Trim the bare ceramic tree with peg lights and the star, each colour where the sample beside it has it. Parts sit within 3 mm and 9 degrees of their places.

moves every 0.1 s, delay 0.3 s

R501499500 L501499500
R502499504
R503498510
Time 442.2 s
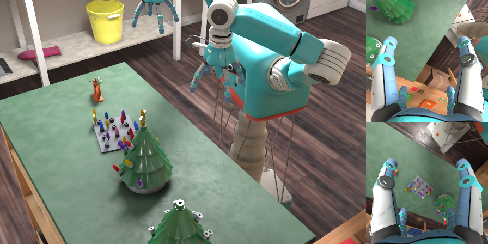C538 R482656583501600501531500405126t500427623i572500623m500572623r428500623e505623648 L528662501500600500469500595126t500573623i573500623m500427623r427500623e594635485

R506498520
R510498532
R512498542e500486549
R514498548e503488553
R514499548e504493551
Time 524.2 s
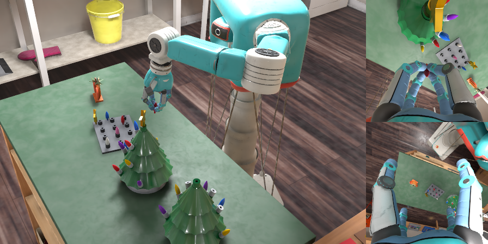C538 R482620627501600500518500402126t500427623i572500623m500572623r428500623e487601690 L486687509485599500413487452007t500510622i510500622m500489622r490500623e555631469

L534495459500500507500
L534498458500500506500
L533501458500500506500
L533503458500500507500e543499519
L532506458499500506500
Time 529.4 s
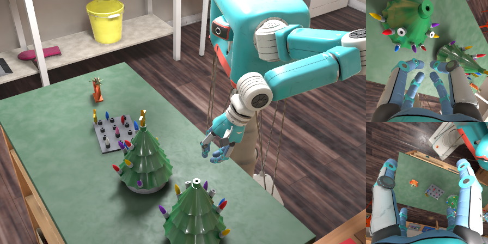C538 R482620627501600500518500402126t500427623i572500623m500572623r428500623e487601690 L520686460458591499418462457020t500517623i516500623m500484623r483500623e612624480

L469498544499504494500
L469501544500504494500
L469504544500505493500
L468506543499505493500
L468509543499505494500e436508498
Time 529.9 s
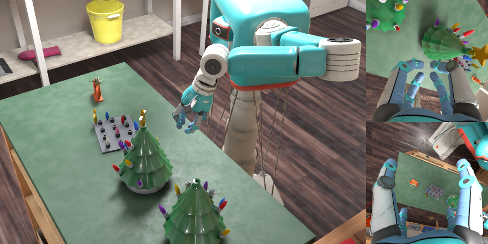C538 R482620627501600500518500402126t500427623i572500623m500572623r428500623e487601690 L504683484468595500412470464020t500517623i516500623m500484623r483500623e593625471

L469512542499505494500
L469515541499504493500
L470518540499504494500
L470520540500504494500
L470522539500504495500
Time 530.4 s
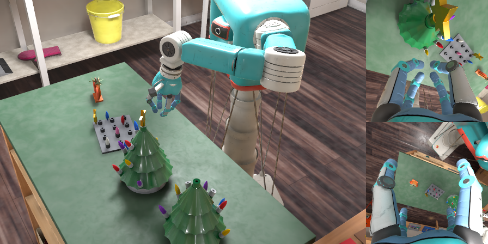C538 R482620627501600500518500402126t500427623i572500623m500572623r428500623e487601690 L487688508480598501406482473020t500517623i516500623m500484623r483500623e559630468

L471523538499504495500e451512527
L472525537499503496500
L472525537500503497500
L473527536500503497500
L474529535500502497500
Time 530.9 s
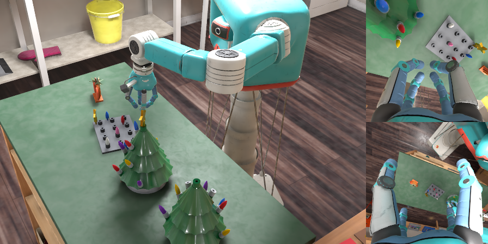C538 R482620627501600500517500402126t500427623i572500623m500572623r428500623e487601690 L471700530493600501402493480020t500517623i516500623m500484623r483500623e528637480

L477529532500502498500
L480528527499502499500
L487521518
L494514509500500500500
L499506503
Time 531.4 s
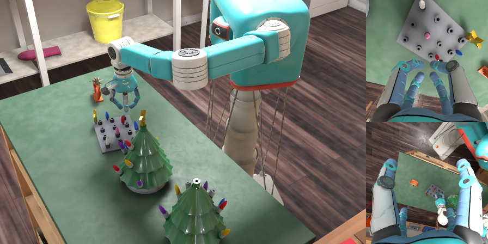C538 R482620627501600500518500402126t500427623i572500623m500572623r428500623e487601690 L456716549499600501401499485020t500517623i516500623m500484623r483500623e508648498

L501501501
hold
hold
L501506500
L502515500500501500500
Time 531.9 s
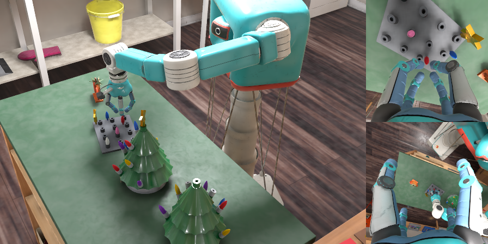C538 R482620627501600500518500402126t500427623i572500623m500572623r428500623e487601690 L452723554500600500401500485020t500517623i516500623m500484623r483500623e504653505

L502519500
L501517500t500497500i496500500m500503500r504500500
L501512500t500496500m500504500r505500500
L501507500t500496500i496500500r505500500
Lt500496500i495500500m500504500r505500500
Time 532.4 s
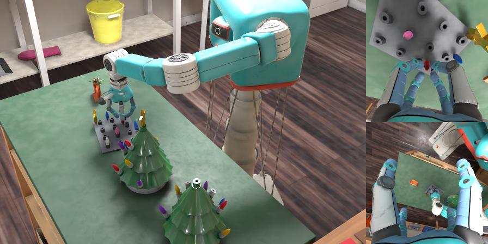C538 R482620627501600500518500402126t500427623i572500623m500572623r428500623e487601690 L453730554500600500401500486019t500517623i516500623m500484623r483500623e504656506

Lt500496500i495500500m500504500r505500500
Lt500496500i495500500m500504500r505500500
Lt500499500i498500499m500501500r503500499
Lt500496497i492500495m500507496r509500495
L501498500t500491494i486500491m500513492r515500490
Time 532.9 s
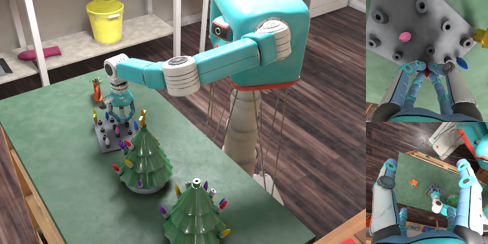C538 R482620627501600500518500402126t500427623i572500623m500572623r428500623e487601690 L453733554500600501401500486010t500511623i511500624m500488623r489500624e504659506

L501489500t500489493i483500489m500516490r518500489
L502479499
L507473493500501500500i484500491m500514492r516500490
L514470485499502499500t500491495
L522469475498503498500
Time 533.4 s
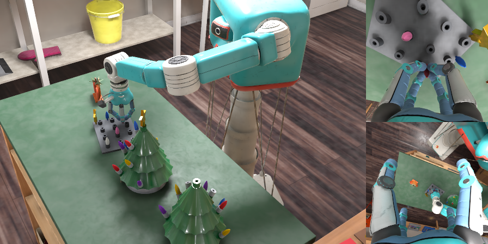C538 R482620627501600500518500402126t500427623i572500623m500572623r428500623e487601690 L453730554500600500401500486007t500510622i510500623m500490622r490500623e504658506

L528468468497504497500
L530469465497505497500
L531471464496506496500
L531472464495507496500
L531472464495508495500
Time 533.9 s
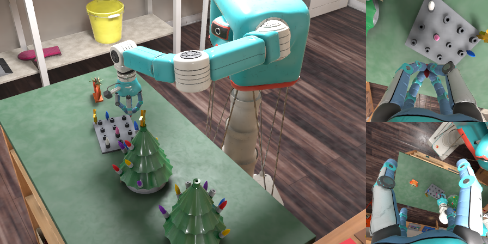C538 R482620627501600500518500402126t500427623i572500623m500572623r428500623e487601690 L463715542503600497400502491007t500510622i510500623m500490622r490500623e511647495

L531473462495509494500e529479480
L531474461494510494500
L530476461493510494500
L529477460493510494500
L528479457493510494500
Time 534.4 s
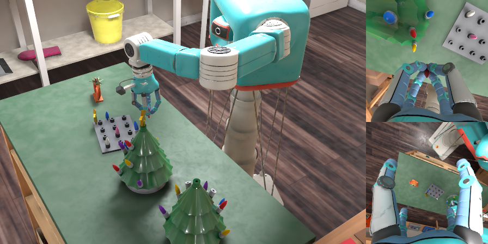C538 R482620627501600500518500402126t500427623i572500623m500572623r428500623e487601690 L479700521510599487401510506007t500510622i510500623m500490622r490500623e527636481

L527481455494510494500
L524484454494510494500
L521487452494509494500
L518491449494508495500
L515495448495507496500
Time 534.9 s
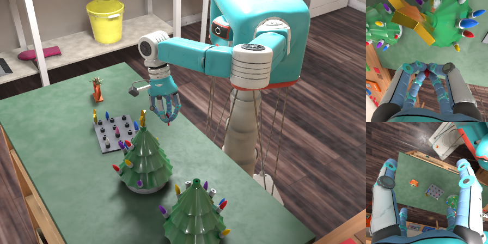C538 R482620627501600500518500402126t500427623i572500623m500572623r428500623e487601690 L495689497516595473405522523007t500510622i510500623m500490622r490500623e545630472

L512498447496506496500
L509501447497506497500
L508506450497505498500
L507509456497504498500
L505510469
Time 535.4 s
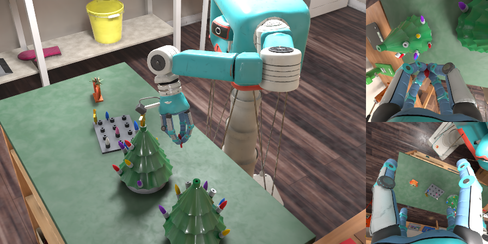C538 R482620627501600500518500402126t500427623i572500623m500572623r428500623e487601690 L502686468519590462411533533007t500510622i510500623m500490622r490500623e561629468

L503509483499501499500
L502504493499501500500
L501501499
hold
hold
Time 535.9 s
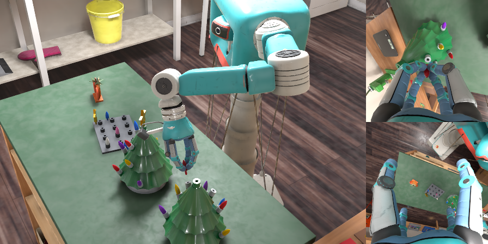C538 R482620627501600500518500402126t500427623i572500623m500572623r428500623e487601690 L505691450520589458414536537007t500510622i510500623m500490622r490500623e566631467

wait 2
L501502500
L502506499
L503508497
L503508496
L503507497
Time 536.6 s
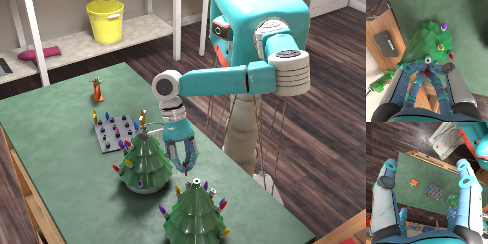C538 R482620627501600500518500402126t500427623i572500623m500572623r428500623e487600690 L505692450519588457414536537007t500510622i510500623m500490622r490500623e566631467

L502506497
L502505497
L502505497
L502503498
L501501499t500493496i488500493m501511494r512500493
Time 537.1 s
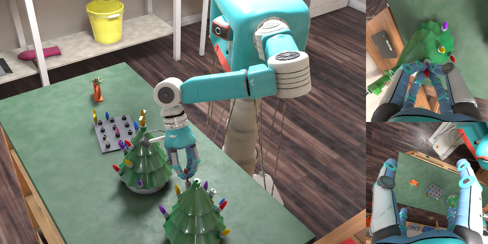C538 R482620627501600500518500402126t500427623i572500623m500572623r428500623e487600690 L506697449519588457414536537007t500510622i510500623m500490622r490500623e567632467

Lt500498499i496500498m500504498r504500498
L500498501t500501500i501500500m500499500r499500500
Lt500502500i502500500m500498500r498500500
L500497501t500503500i503500500m500497500r497500500
L499491504t500503500i503500500m500497500r497500500
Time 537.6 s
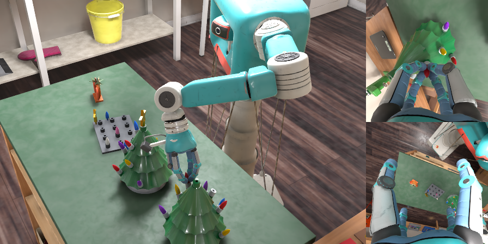C538 R482620627501600500518500402126t500427623i572500623m500572623r428500623e487600690 L506699448519588457414536537008t500511622i511500623m500489622r489500623e567632466

L498485509501500500500
L497481519t500502500i503500500m500498500r497500500e499493502
L495480530502500501500t500502500m500498500e495492503
L494482542502500501500r498500500
L493486551503500501500
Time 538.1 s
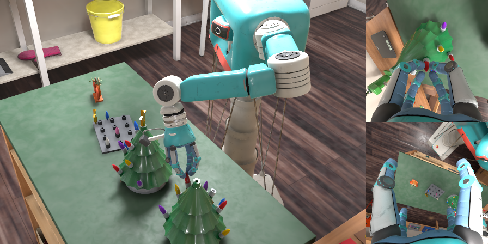C538 R482620627501600500518500402126t500427623i572500623m500572623r428500623e487600690 L505695451519589458414536537016t500514623i514500623m500485623r486500623e567632467

L492490554503500502500m500499501
L491493554504500502500
L489497553505500502500
L486501553505500502500e469498508
L482504552506500502500
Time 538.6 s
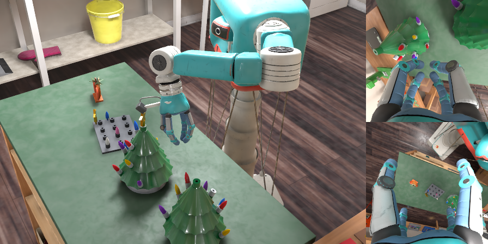C538 R482620627501600500518500402126t500427623i572500623m500572623r428500623e487601690 L501687476516591462413531539019t500516623i516500623m500484623r484500623e561629468

L479506550507500503500
L476509547507500503500
L474511546507500503500
L471514544507500504500
L469515542507500504500
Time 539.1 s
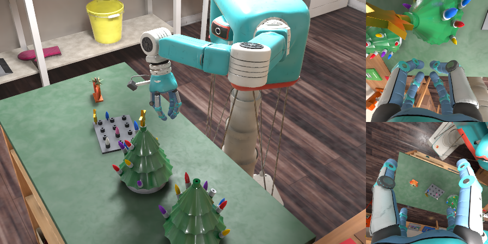C538 R482620627501600500518500402126t500427623i572500623m500572623r428500623e487601690 L492690505512595472412523542019t500516623i516500623m500483623r484500623e544629473

L467516539508500503500e467510522
L466517537507500503500
L464517536506500504500
L463518535506500504500
L462520534506500503500
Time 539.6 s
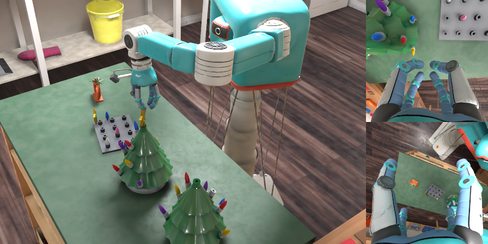C538 R482620627501600500517500402126t500427623i572500623m500572623r428500623e487601690 L475698528507599486411513544019t500516623i516500623m500483623r484500623e524635483

L463521533505500502500
L462521532504500502500
L463522531503500503500
L466523528503500503500
L470523524
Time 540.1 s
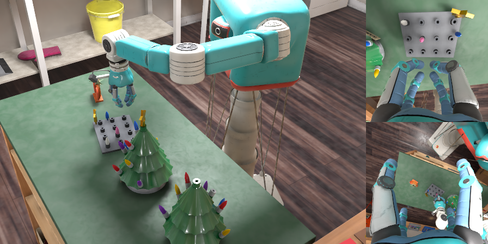C538 R482620627501600500518500402126t500427623i572500623m500572623r428500623e487601690 L454710547503600496411505545019t500516623i516500623m500483623r484500623e508644500

L480519516502500501500
L490514508
L497507502
L500501500500500501500
hold
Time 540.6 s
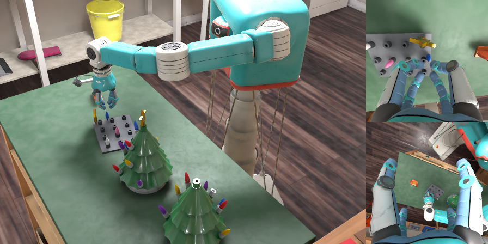C538 R482620627501600500518500402126t500427623i572500623m500572623r428500623e487601690 L438722560501600500411501545019t500516623i516500623m500483623r484500623e498655520

hold
L502506500
L502513500500500501500
L502517500
L501517500t500497501i496500500m500505500r505500500
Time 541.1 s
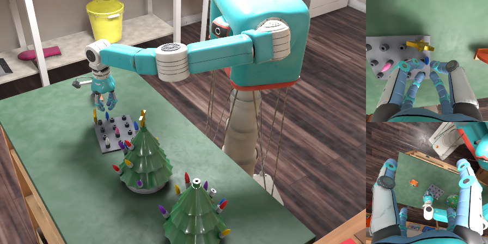C538 R482620627501600500518500402126t500427623i572500623m500572623r428500623e487601690 L438724560500600501411500545019t500516623i516500623m500483623r484500623e498656521

L501513500t500496501i495500500m500506500
L501507500t500496500r506500499
Lt500494500i495500500m500506500r506500500
Lt500494500i495500500m500506500r506500500
Lt500499499i498500499m500503498r502500499
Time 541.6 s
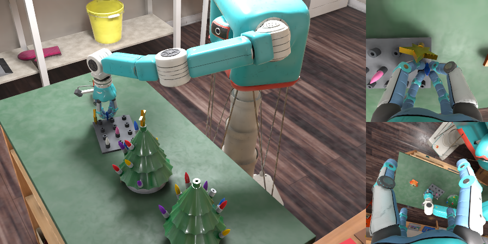C538 R482620627501600500518500402126t500427623i572500623m500572623r428500623e487601690 L438733560500600501411499545013t500513624i513500623m500487624r487500624e498661522

Lt500495496i492500495m500509494r508500494
Lt500491493i486500491m500515490r514500490
L500498500t500489493i484500490m500517489r517500489
L501489500m500516490r516500491
L502479500r515500491
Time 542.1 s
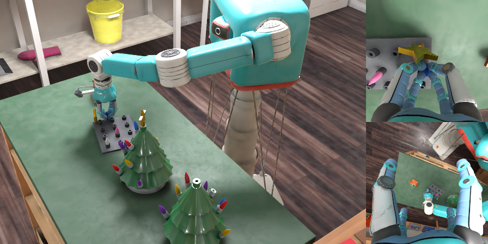C538 R482620627501600500518500402126t500427623i572500623m500572623r428500623e487601690 L438733560499600501411499545008t500511623i511500623m500490623r490500623e498661522

L506472494500501501500m500516491
L512469486499501501500
L519465478499501502500
L524463474499501502500
L527463471499501502500
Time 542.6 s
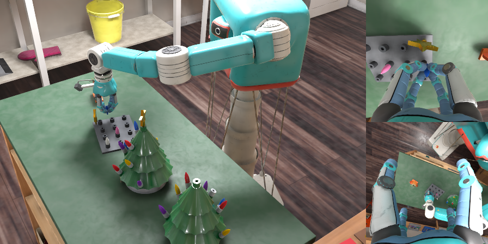C538 R482620627501600500518500402126t500427623i572500623m500572623r428500623e487601690 L440724558499600500411499546007t500510622i510500622m500490623r490500622e499657519

L528464470499501502500
L528464469499502502500
L529466468498502503500
L529467467498502504500
L529468467498502504500
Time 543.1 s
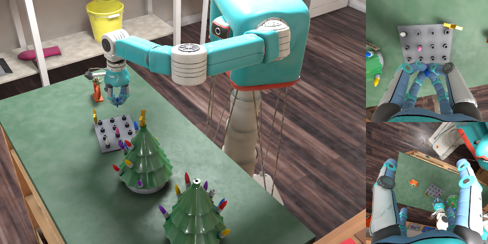C538 R482620627501600500518500402126t500427623i572500623m500572623r428500623e487601690 L453705543494600498412496548007t500510622i510500622m500490623r490500622e509644498

L530469466498503504500
L530471466498503504500
L531473464497503504500
L531475463497503505500e549485480
L531478462497503505500
